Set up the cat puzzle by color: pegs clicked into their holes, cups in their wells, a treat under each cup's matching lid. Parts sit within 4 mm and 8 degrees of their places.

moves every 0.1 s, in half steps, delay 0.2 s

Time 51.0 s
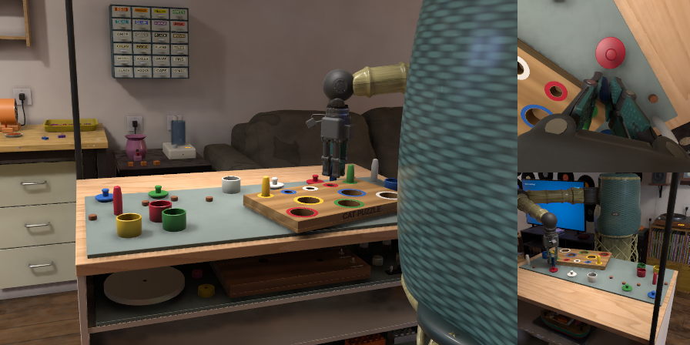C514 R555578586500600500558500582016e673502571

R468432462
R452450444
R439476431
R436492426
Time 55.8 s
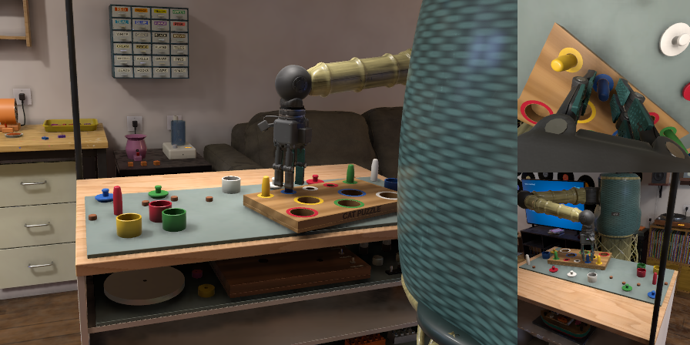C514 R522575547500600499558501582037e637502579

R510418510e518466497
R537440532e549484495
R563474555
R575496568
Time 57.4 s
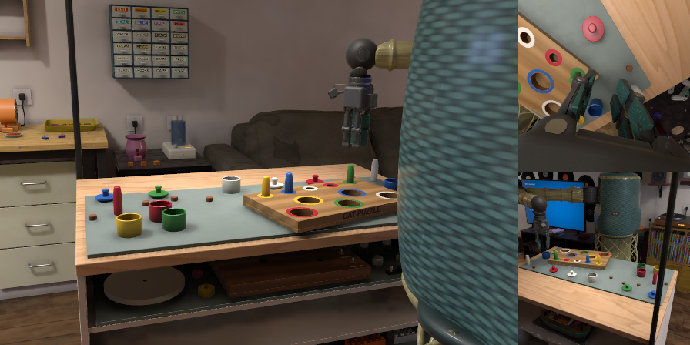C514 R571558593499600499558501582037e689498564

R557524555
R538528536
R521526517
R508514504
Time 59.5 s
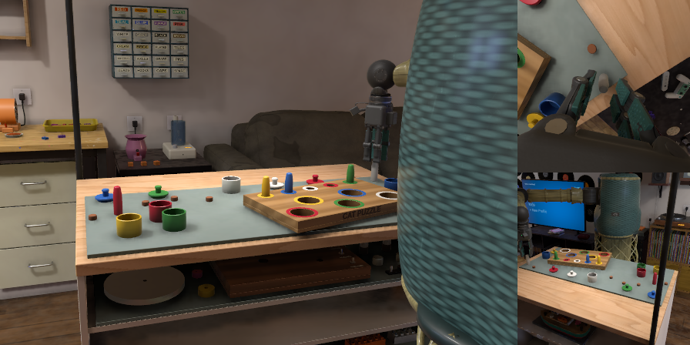C514 R589573609500600499558501582037e698502559

R499520498
R500510497
hold
R499500498
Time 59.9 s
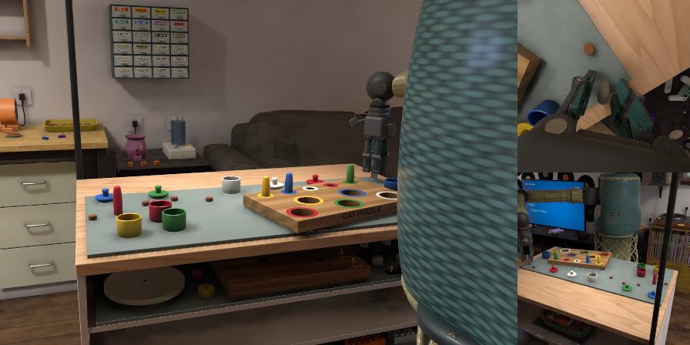C514 R589580609500600499558501582037e697503560

R499500498500500500471
hold
R500498500
hold
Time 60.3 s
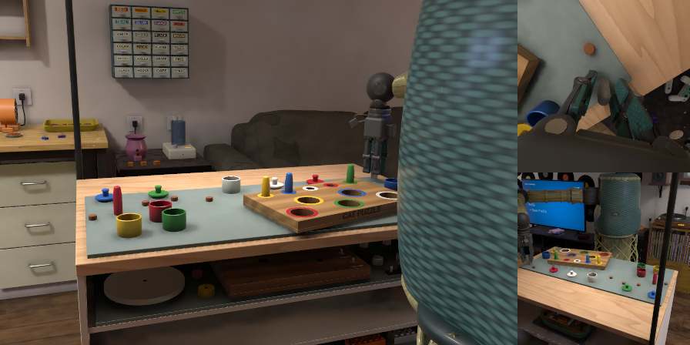C514 R589580609499600499558501582025e697503560

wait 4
R500500497
hold
hold
hold
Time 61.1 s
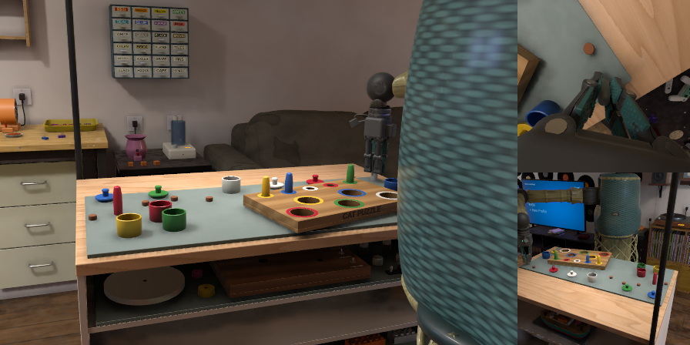C514 R589580609499600499558501582017e697503560

R499476498
R495448494
R483424481
R467414467
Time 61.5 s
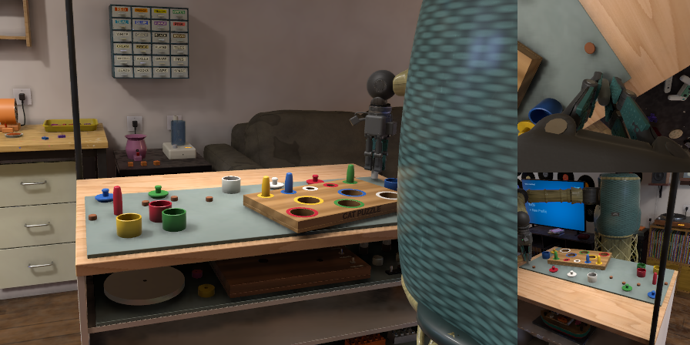C514 R589577609499600499558501582017e697503559

R447424450e474484515
R437442438e465488520
R430466428e461492522
R424480424e449492526
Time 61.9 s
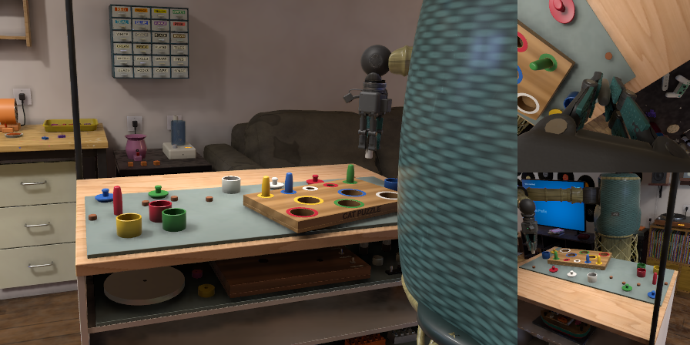C514 R580560600500600500558500582017e695499561

R422490424e444494528
R422496424
R420502423
R420504423
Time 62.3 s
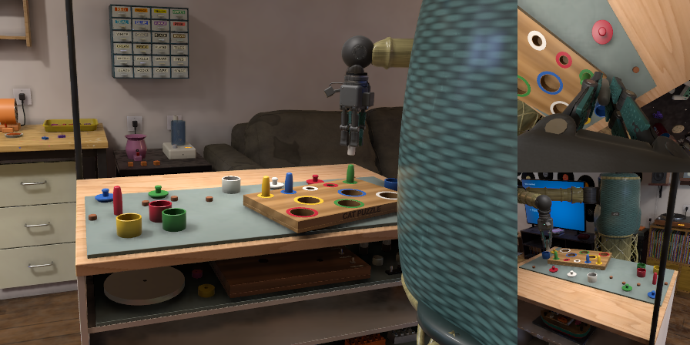C514 R564556583500600500558500582017e685497566

R420508423
R423516423e418504525
R430532432e426516522
R442544444
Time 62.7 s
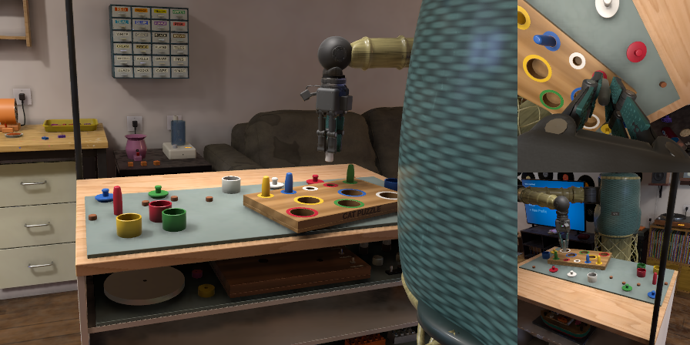C514 R547558566500600500558500582017e669495572

R465546464
R485536484
R496520495
hold
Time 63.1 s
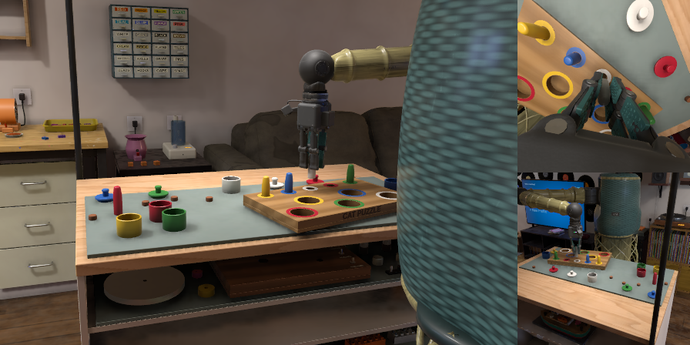C514 R536567556500600500558500582017e655498576

R500500500
hold
hold
R500506500
R500512500
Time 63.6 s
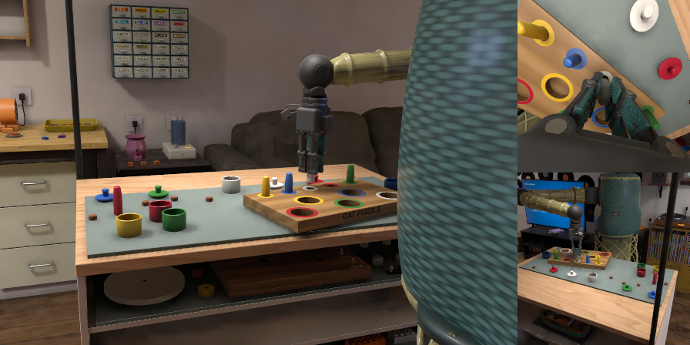C514 R536569556500600499558501582017e654499576

R500516500
R500516500
R499518498
R499518498
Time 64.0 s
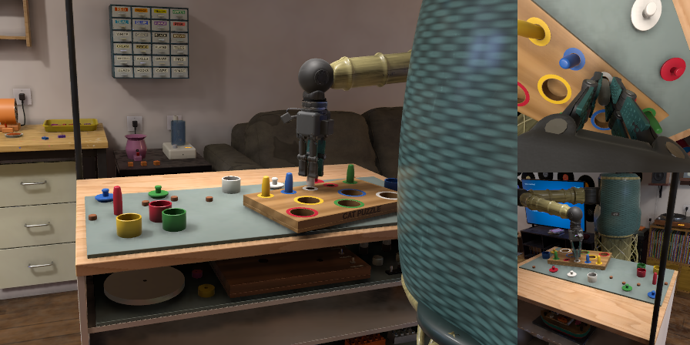C514 R536572556500600499558501582016e654500576

R500518500
R500516500
R499518498
R499520498
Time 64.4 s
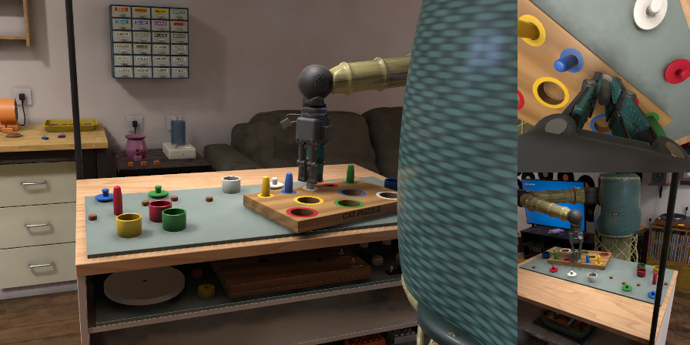C514 R536575556500600499558501582016e654501576

R500518500
R500522500
R500526500
R499526498
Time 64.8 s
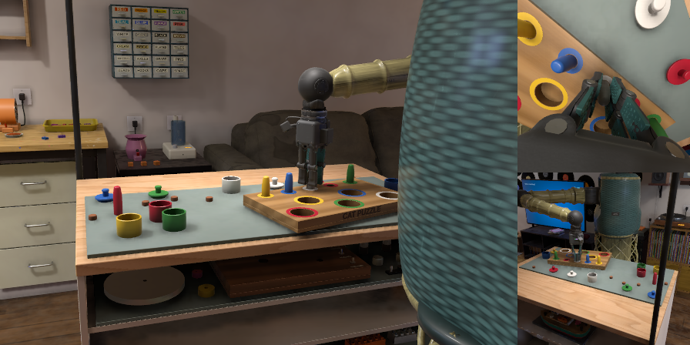C514 R536576556500600500558500582016e653502577

hold
R500522500e502518499
hold
hold
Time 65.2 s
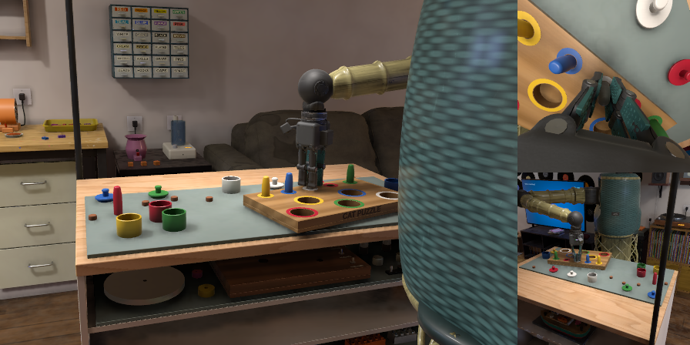C514 R536577556500600500558500582016e653502577

R500512500
R500502500500502500519
R500500500
R499498498
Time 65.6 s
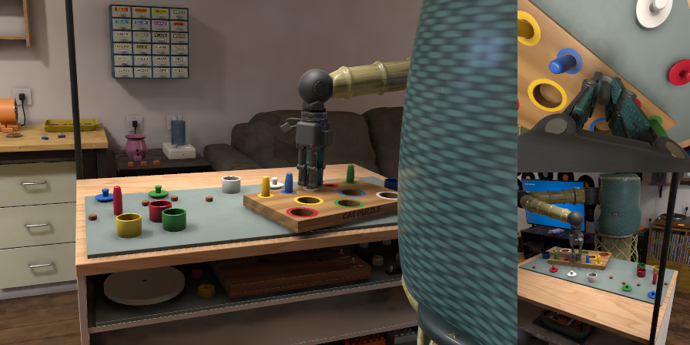C514 R536577556500600500558500582017e653503577

R502496499
R500494500
R500476500
R499452498
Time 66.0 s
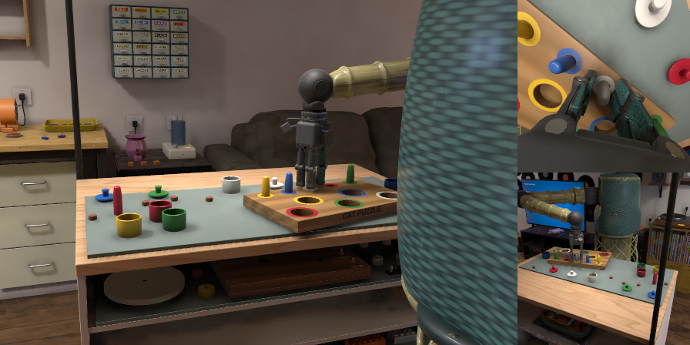C514 R536577556500600500558500581036e654503577

R498424497
R489410496e494464499
R455432484e455476507
R418466472e411484513
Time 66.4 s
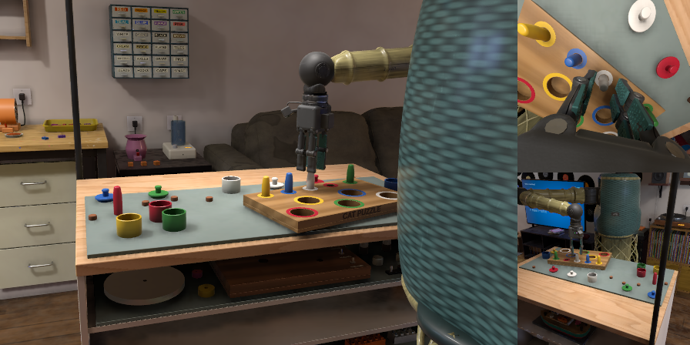C514 R536564556499600500558500581036e654498576

R397490468e391492513
R396500466
R400500466
R400502466
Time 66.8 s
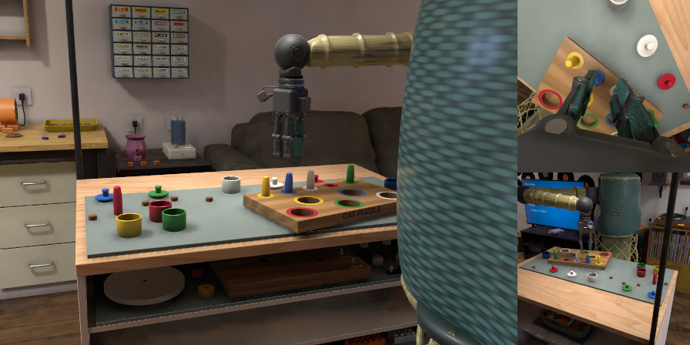C514 R518557550500600500558500581036e638494578

R398502465e395502492
R398500465e393504486
R398500465e395502482
R398498465e397502478
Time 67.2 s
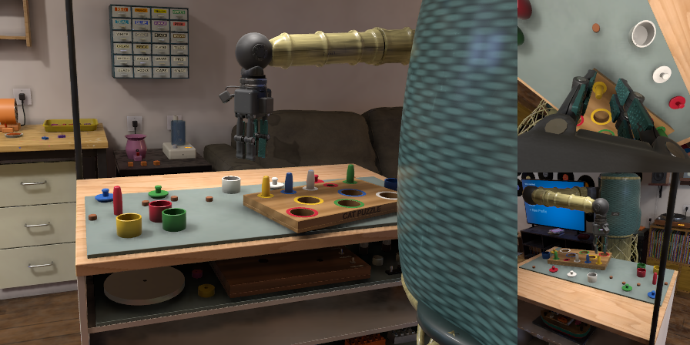C514 R496558543500600500558500581036e614493578

R399500467
R399502467
R399500467
R399500467
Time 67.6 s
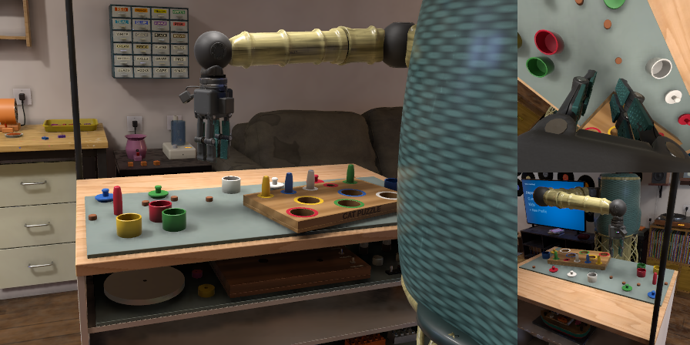C514 R473557535501600500558500581036e590493573

R399500467e406510456
R399502467
R399506467
R402510467
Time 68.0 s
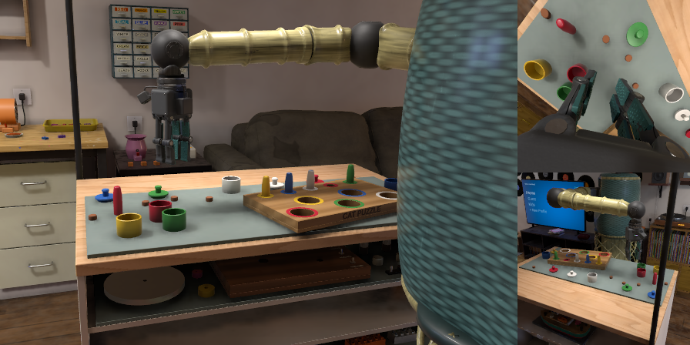C514 R451558528501600499558500581036e568494564

R406518469
R416526473
R444530483
R471528492
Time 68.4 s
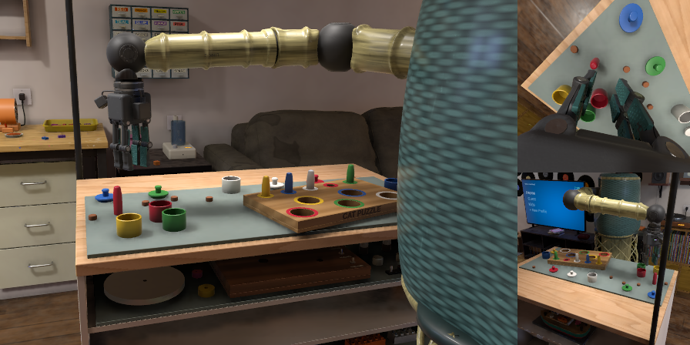C514 R429561521501600499558500581036e548496550

R490516500
R498506501
hold
hold
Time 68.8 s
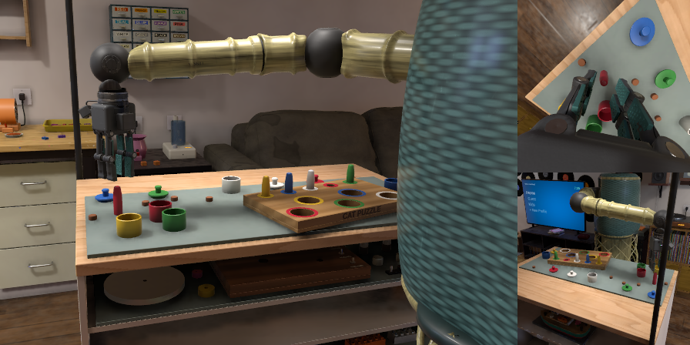C514 R423565519500600500558500581036e540499544

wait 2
R501500502
R502500503
hold
R502500499
hold
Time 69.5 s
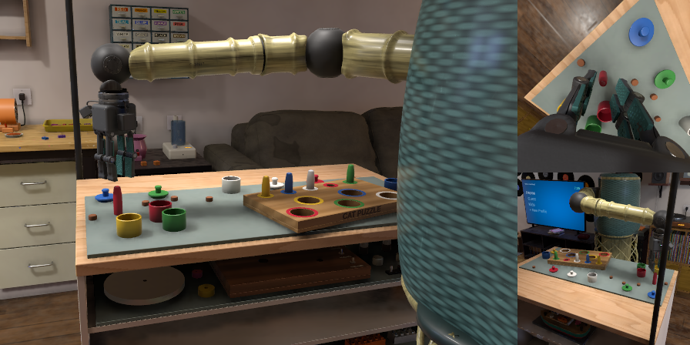C514 R423565519500600500558500581036e541499545

hold
R500516500
R500532500
R498546497
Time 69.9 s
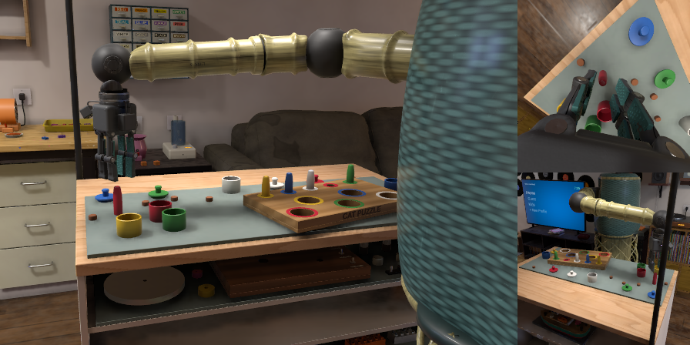C514 R424565519500600500558500581036e541499545

R498552497
R500546497
R501536502
R501522502
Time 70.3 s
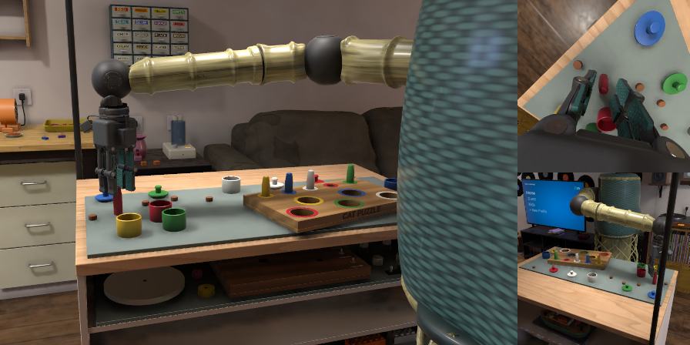C514 R423575519500600500558500581036e540504544

R500510500
hold
hold
R500500500500500500472
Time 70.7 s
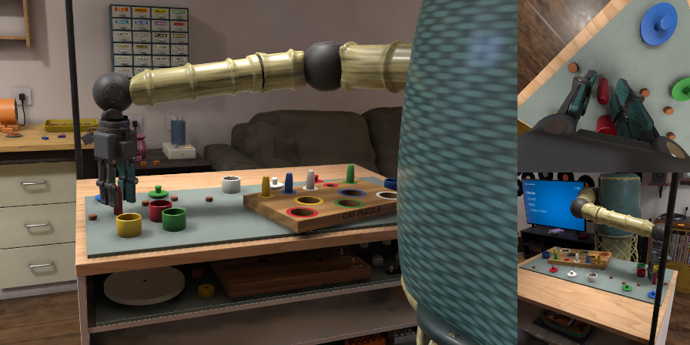C514 R423580519500600500558500581036e540507544

hold
hold
hold
hold
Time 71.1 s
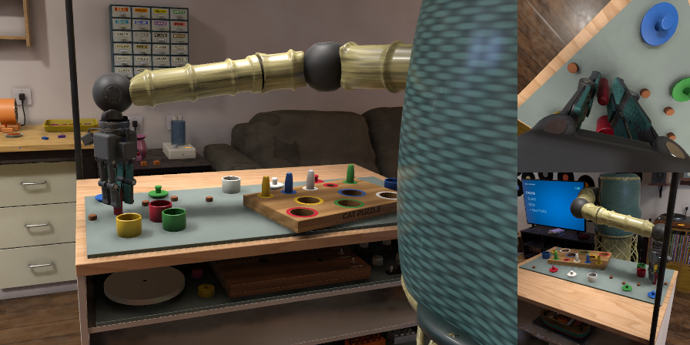C514 R423581519500600500558500581017e540507544

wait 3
R503474500
R508446501e510476510
R526422508e525468523
R547416515e546458537
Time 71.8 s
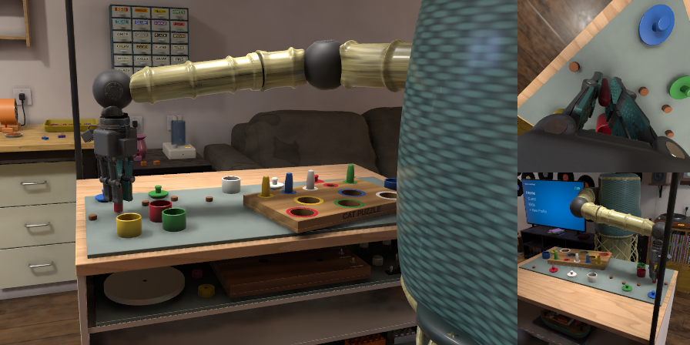C514 R424577519500600500558500581017e540506544

R569426528
R587446531
R598464536
R602482538
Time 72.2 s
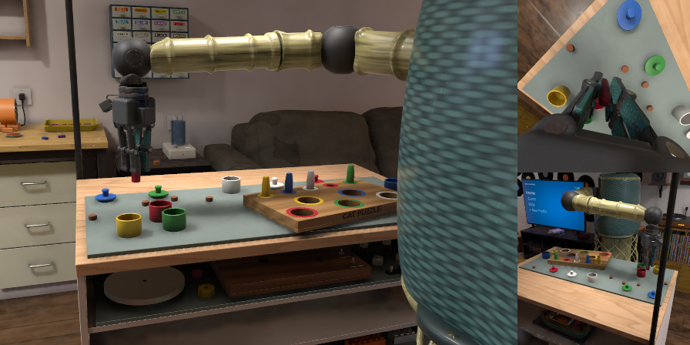C514 R436561523499600501558500581017e550497552

R605492538
R605498538e598502548
R605500538
R607502541
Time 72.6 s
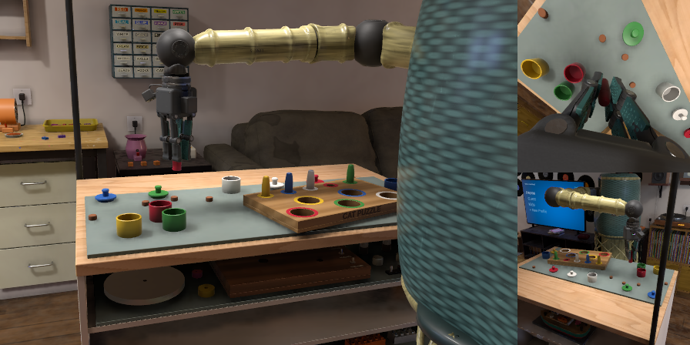C514 R458557531499600500558500581017e571493565

R607500541
R606500537
R606502537e607506524
R605502538e611510520
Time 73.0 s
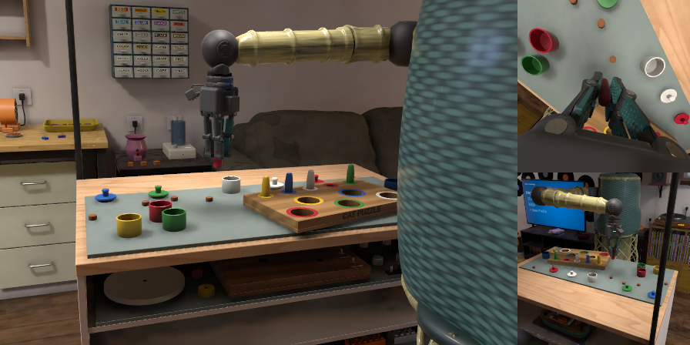C514 R481556540499600500558500581017e594492574

R605502538e609508514
R604500536
R605502538499500498500
R605500538
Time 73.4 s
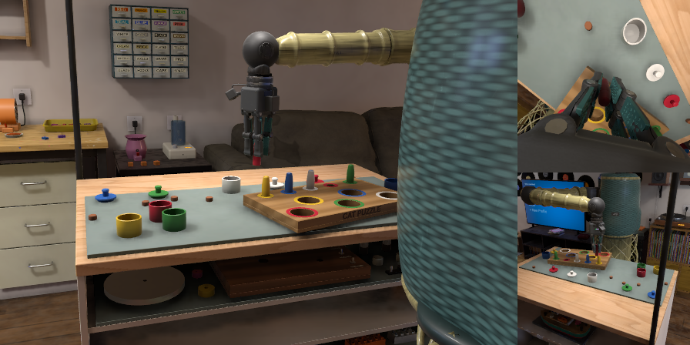C514 R504557548499600500558500581017e618493578

R605502538e611508493
R605502538e611510487
R605502538e609508482
R601504536
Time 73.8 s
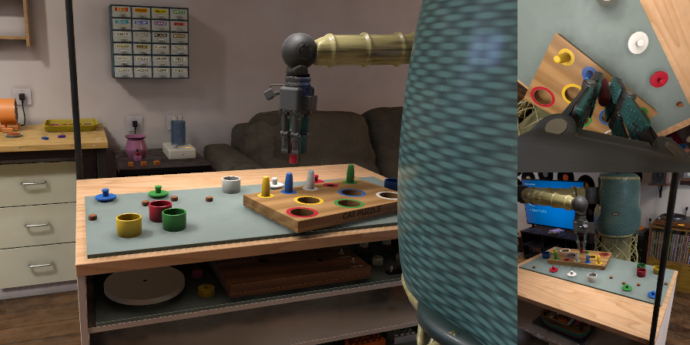C514 R527557557499600500558501581016e643494578

R583528529
R560554522
R531556511
R512544503
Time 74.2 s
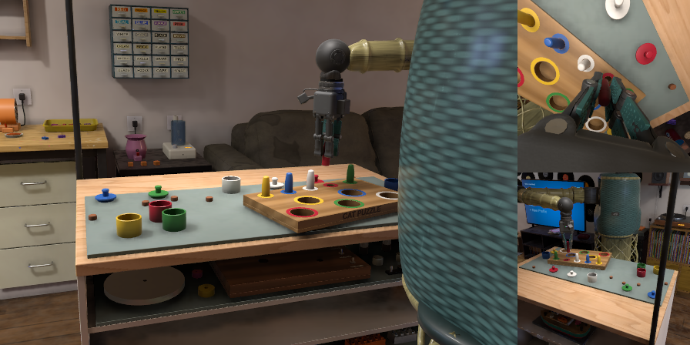C514 R548561564499600499558501581016e666496573

R502522499
hold
hold
R500500500
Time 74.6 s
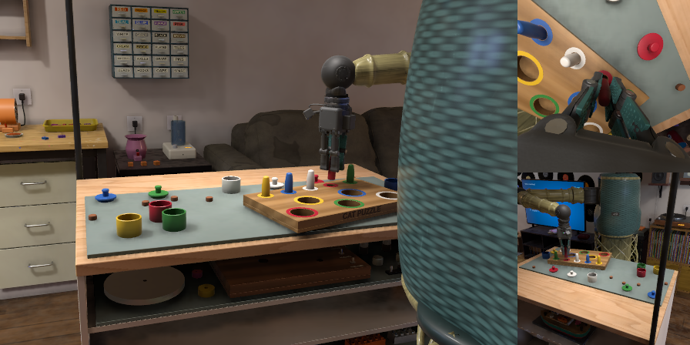C514 R550569565499600499558501581016e670499572

R497502500
R497506500
R499512498
R500516497
R500516500
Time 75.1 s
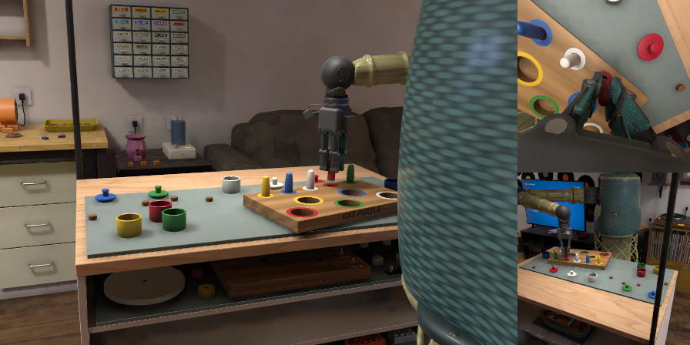C514 R550570565500600500558501581016e670499572

R500516500e500514500
R499518498
R499518498
R500516500
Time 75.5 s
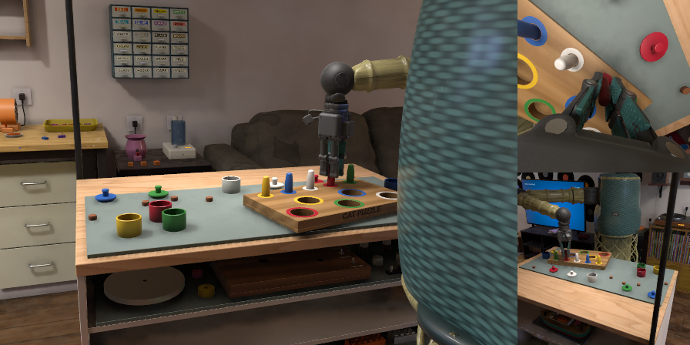C514 R550573565500600499558501581016e670501572

R502520499
R500520500
R500520500
R500524500
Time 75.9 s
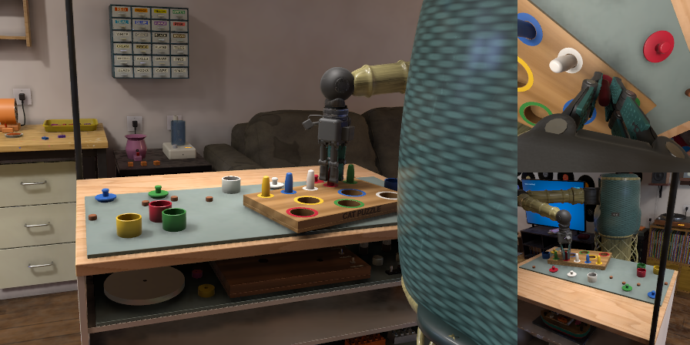C514 R550576565499600499558501581016e670503572

R500528500
R500530500
hold
hold
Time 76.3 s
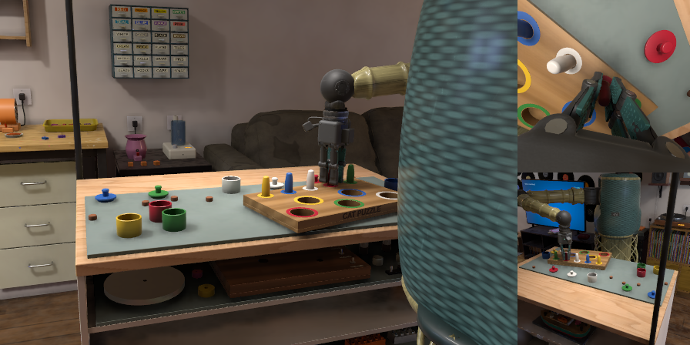C514 R550577565499600500558500581017e669503572

R501512502
R501502502500500500519
R500500500
R503500500500500500500
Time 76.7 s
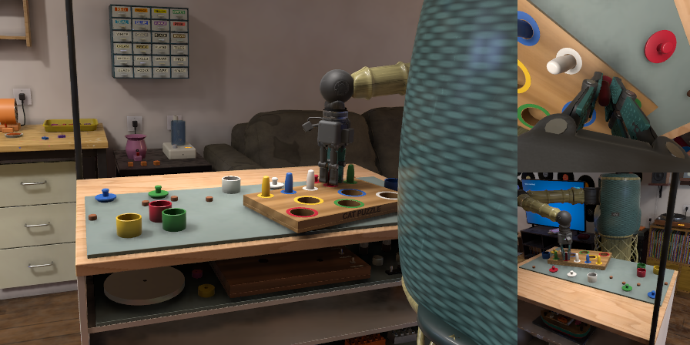C514 R550577565500600500558500581016e669503572

hold
R500496500
R497480500
R497458500
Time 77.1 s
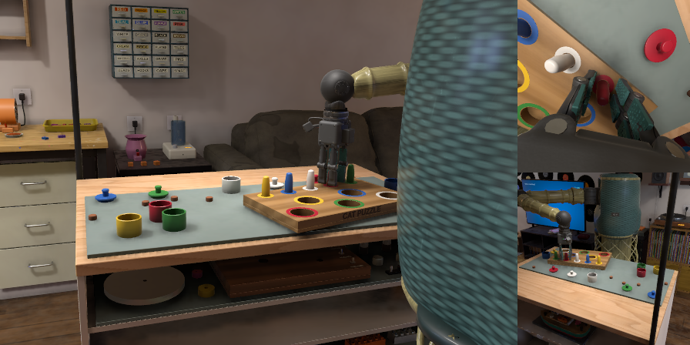C514 R551578565500600500558500581036e670503572

R499432498e506480498
R504416499e512476496
R532430506500502500500e537482486
R561454514499506498530
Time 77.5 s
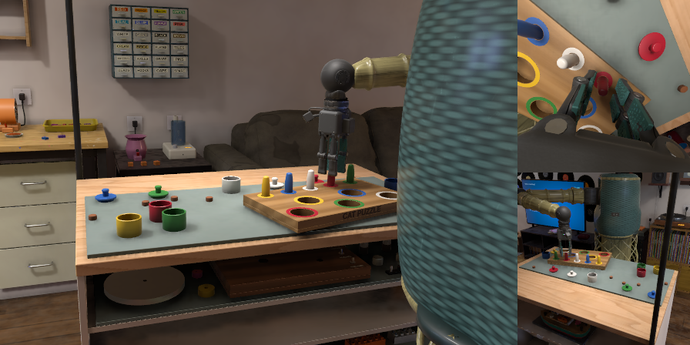C514 R550569565499600500558501581036e670500572

R585480518499510498500
R591494521500510500500
R594502521500512500500
R595504518499512498500
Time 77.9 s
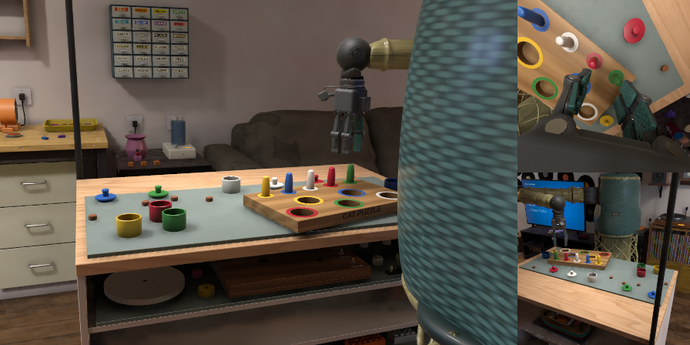C514 R562558568500600500562500579063e683497567

R593516519499512498500
R586532520500512500500
R567550514502514499500
R546560510500512497500
